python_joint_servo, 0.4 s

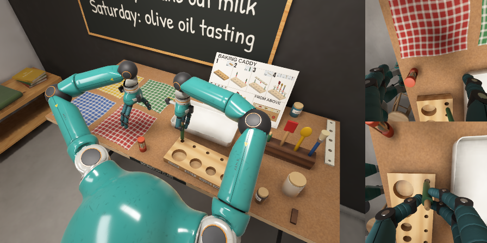R joints 152 33 -89 83 122 -88 77, 457 86 139, -1 0 -100, 100 6 -1, 5, tips 0 -13 145, 12 12 147, -12 7 146. L joints 129 98 -64 121 -61 105 48, 398 291 155, -1 0 -100, 99 -17 -1, 126, tips 0 75 145, 12 -74 147, -12 -74 147. Torso joints 297. Base. Camera -102 -241 828, 61 35 -71, 50 -86 0
right.servo_j([2.660, 0.571, -1.560, 1.442, 2.122, -1.528, 1.337])
right.gripper.move(0.005)
right.move_thumb(0.000, -0.013, 0.145)
right.move_index(0.012, 0.012, 0.147)
right.move_middle(-0.012, 0.007, 0.146)
left.servo_j([2.249, 1.719, -1.116, 2.119, -1.066, 1.837, 0.835])
left.gripper.move(0.126)
left.move_thumb(0.000, 0.075, 0.145)
left.move_index(0.012, -0.074, 0.147)
left.move_middle(-0.012, -0.074, 0.147)
torso.move(0.297)
base.move(0.000, 0.000, 0.000)

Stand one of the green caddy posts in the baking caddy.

right.servo_j([2.641, 0.572, -1.571, 1.476, 2.090, -1.495, 1.358])
right.gripper.move(0.000)
right.move_thumb(0.000, 0.006, 0.135)
right.move_index(0.012, -0.008, 0.137)
right.move_middle(-0.012, -0.001, 0.142)
